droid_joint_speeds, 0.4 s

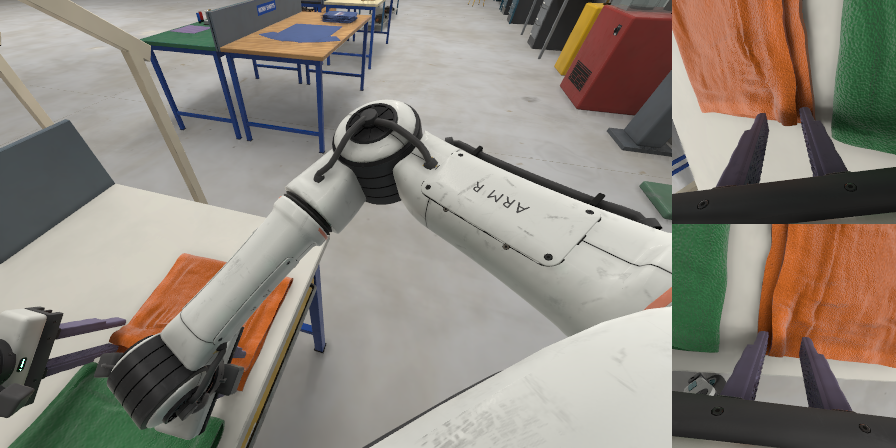R joints 90 -8 -114 101 -112 76 64, 358 71 839, 31 -5 -95, 75 -60 28, 38. L joints 64 69 -89 105 -106 35 -90, 514 273 837, 45 -35 -82, -64 51 -57, 38. Torso joints 391. Base. Head -24 46. Camera 144 -33 1362, 64 -29 -72, -41 -91 0

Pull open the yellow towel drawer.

[0.14, 0.05, 0.17, 0.10, 0.15, 0.11, -0.03, 0.70, 0.10, 0.14, 0.08, 0.15, 0.13, 0.15, -0.04, 0.70, 0.000, 0.000, 0.000, 0.000, 0.00, 0.00]
